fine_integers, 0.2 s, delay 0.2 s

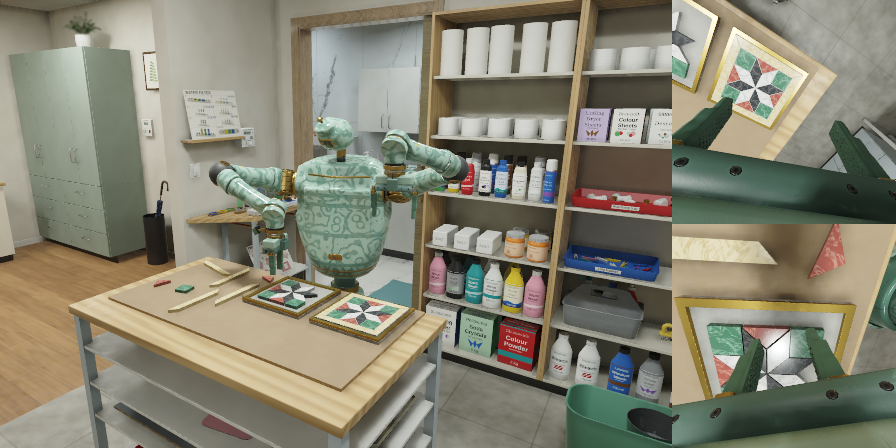R 421 -140 972, 0 0 -100, -100 3 0, 48. L 482 286 1218, 0 0 -100, 0 100 0, 110. Base. Camera 1872 508 1555, -93 -27 -26, -28 96 0
42147,-14005,97187,-21847,22573,0,4803,48158,28605,121793,7,31410,63,11000,0,0,0

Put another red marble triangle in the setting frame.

43746,-24469,96725,-15903,27078,41,4802,48149,28539,121817,8,31408,77,11000,-1,-1,0
